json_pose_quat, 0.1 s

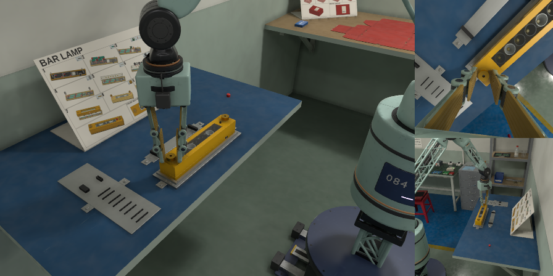R 556 -532 867, 0 0 -100, -61 79 0, 33. Base. Camera 1060 -37 1408, -66 -49 -58, -60 80 0
{"arm": {"position": [0.556, -0.532, 0.867], "rotation": [0.001, 0.321, -0.947, -0.002], "gripper": 0.033}, "base": [0.000, 0.000, 0.000]}

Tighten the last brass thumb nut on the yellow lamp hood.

{"arm": {"position": [0.556, -0.531, 0.867], "rotation": [0.001, 0.476, -0.879, 0.000]}}
